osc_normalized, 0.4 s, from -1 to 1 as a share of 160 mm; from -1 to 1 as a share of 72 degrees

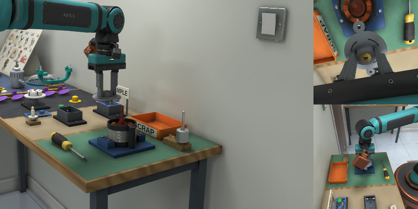R 694 -20 155, -1 -1 -100, -94 33 0, 38. Camera -278 -803 442, 83 51 -25, 53 -85 4

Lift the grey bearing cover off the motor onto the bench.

[0.092, 0.259, -0.394, 0.000, 0.000, 0.000, 0.50]
